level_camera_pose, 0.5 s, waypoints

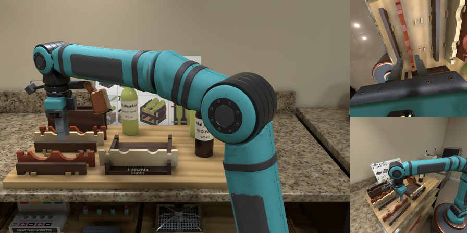R -325 426 973, 1 100 0, 0 0 100, 32. Camera 1450, 0 36 93, 100 0 0
R419607493501600500500500600032

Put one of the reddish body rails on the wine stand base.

R411614494500600500500500600032
